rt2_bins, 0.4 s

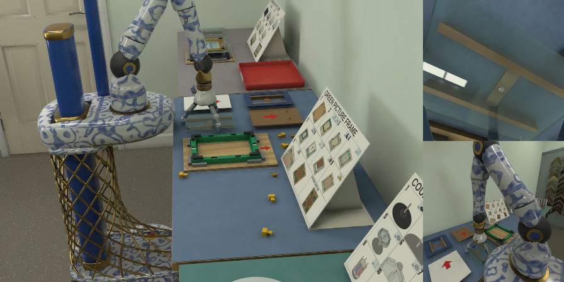R 355 39 11, 0 0 -100, 100 -1 0, 142, tips 0 -94 138, 83 48 137, -83 47 137. Base. Camera 282 -1892 901, 4 89 -45, 100 -7 -4

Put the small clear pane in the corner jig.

0 128 124 150 128 128 128 0 128 128 128 127 128 128 129 128 129 128 128 128
